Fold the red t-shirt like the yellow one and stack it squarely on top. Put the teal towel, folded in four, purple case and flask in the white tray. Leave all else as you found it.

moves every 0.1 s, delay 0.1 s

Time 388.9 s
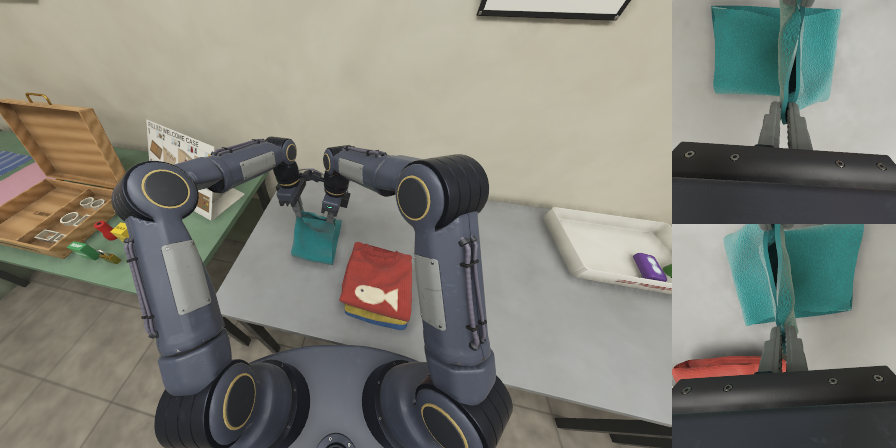C550 R496642374487599499524504597005e535553309 L470642381511599494476497403008e430563317 E500550

R504513517498500500500 L503513517498500500500
R504514516498500500500 L504514516498499500500
R504515515498500501500 L504515515498500501500
R504516514 L504515514
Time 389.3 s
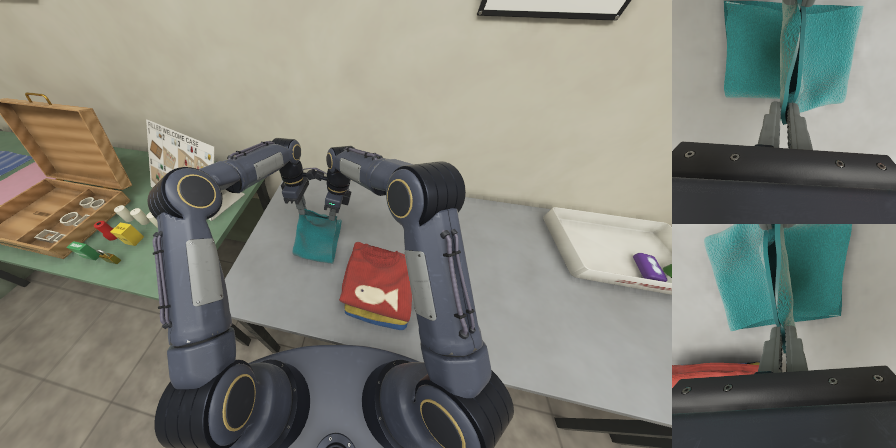C550 R497648381487599496524507597004e534561316 L471648388510599491476493403008e435571324 E500550

R504516514499500501500 L504517514499500501500
R504517513498500501500 L504518514498499500500
R504518513 L504518513498500500500
R503519512498500500500 L504518512499500501500
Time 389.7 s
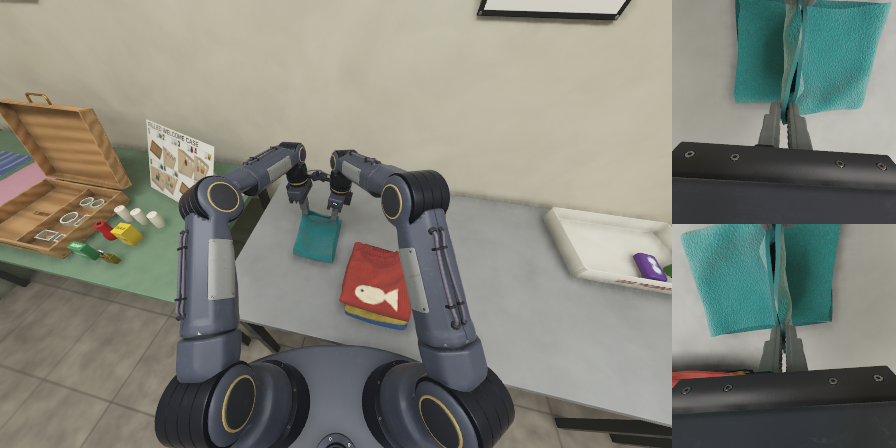C550 R499656387486599494523509597004e534570322 L473656395510599488477490403008e440581329 E500550

R503519511498500500500 L504519511499500501500
R503519511 L503519511
R503517509 L502517509499500500500
R502514506500500501500 L502514506
